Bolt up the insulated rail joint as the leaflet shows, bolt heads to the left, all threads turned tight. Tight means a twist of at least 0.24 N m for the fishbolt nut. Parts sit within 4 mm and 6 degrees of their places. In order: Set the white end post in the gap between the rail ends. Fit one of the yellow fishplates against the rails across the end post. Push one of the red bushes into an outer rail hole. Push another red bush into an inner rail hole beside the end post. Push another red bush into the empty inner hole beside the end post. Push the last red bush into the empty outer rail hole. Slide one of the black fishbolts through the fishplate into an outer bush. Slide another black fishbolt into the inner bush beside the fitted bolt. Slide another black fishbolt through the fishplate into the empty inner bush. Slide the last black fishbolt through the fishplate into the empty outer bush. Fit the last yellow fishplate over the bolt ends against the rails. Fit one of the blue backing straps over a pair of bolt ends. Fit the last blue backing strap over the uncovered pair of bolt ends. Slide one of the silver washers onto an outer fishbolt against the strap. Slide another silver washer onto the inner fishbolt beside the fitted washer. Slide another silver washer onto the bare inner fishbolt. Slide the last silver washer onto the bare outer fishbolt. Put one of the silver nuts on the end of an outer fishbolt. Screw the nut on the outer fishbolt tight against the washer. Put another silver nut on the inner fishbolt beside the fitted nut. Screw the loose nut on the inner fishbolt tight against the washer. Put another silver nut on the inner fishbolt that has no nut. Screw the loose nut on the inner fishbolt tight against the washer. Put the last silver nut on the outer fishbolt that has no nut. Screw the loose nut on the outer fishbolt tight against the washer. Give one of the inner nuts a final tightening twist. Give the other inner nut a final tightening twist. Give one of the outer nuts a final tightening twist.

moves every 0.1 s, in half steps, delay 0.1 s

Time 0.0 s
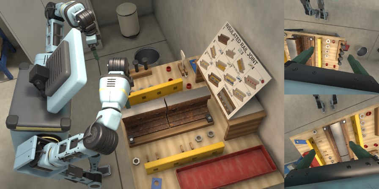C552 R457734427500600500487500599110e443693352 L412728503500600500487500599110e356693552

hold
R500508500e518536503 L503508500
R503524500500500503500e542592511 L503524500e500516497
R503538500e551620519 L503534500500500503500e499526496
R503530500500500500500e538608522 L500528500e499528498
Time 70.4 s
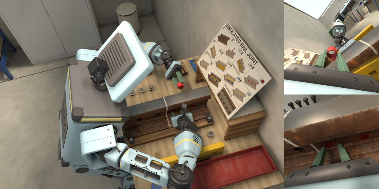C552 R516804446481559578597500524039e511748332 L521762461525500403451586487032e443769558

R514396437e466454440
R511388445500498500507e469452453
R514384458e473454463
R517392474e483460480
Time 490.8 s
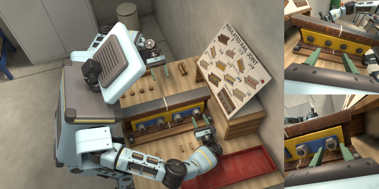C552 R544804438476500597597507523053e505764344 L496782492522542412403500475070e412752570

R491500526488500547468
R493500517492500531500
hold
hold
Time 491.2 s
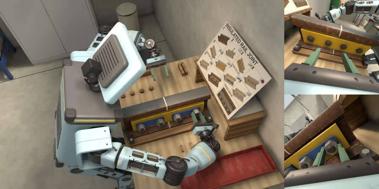C552 R543803443476500597589540521036e506763347 L496782492522542412403500475070e412752570

R498498501500500503500
R498498501498500513500
R498498501496500522500e502490506
R498498501496500520500
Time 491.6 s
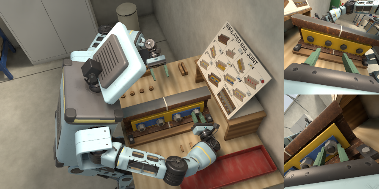C552 R543803443476500597587544521035e506762347 L496782492522542412403500475070e412752570

hold
hold
hold
R498498501496500520500
R498498501492500533500
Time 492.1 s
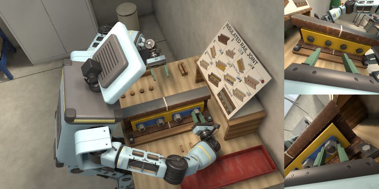C552 R543803443476500597585549521035e507761348 L496782492522542412403500475070e412752570

R498498501490500540500
R498498501490500540500
R498498501494502529500
hold
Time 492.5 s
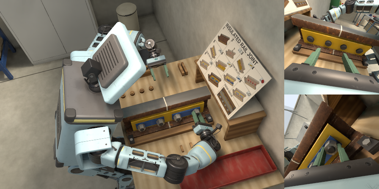C552 R542803443476500597570569517037e507760348 L496782492522542412403500475070e412752570

hold
R498498501500500503500
R498498501500500500516
hold
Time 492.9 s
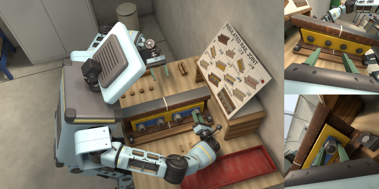C552 R542803443477500597569570517037e507760348 L496782492522542412403500475070e412752570

hold
R502502499
R503502497500500494500
R505502488508500464500e499502493
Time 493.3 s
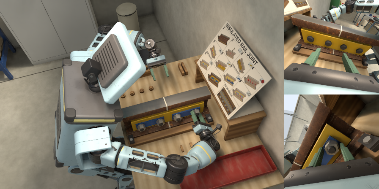C552 R542803444476500597569570517053e507760348 L496782492522542412403500475070e412752570

R505500475516500433500e495506483
R498492464515500429500e491496463
R483480456508498440506e488480444
R461464444497496454500e480452416
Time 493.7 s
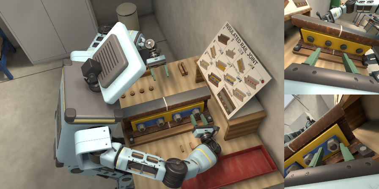C552 R542802438476502597592532522054e506760344 L496782492522542412403500475070e412752570

R444444432491496468506e469428397
R434438425485498476500
R434438425483496478505
R434436425485496476500
